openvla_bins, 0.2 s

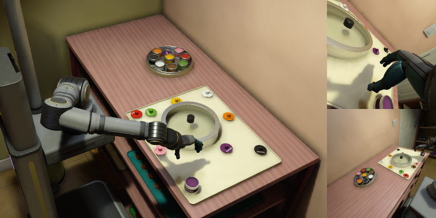R 87 157 1393, 9 68 73, 91 -36 21, 62, tips 13 2 105, 17 77 105, 4 77 105. Base. Camera 1141, 5 -74 -67

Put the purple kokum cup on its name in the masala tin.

134 156 105 126 130 126 197 128 128 128 128 128 128 128 128 128 128 128 128
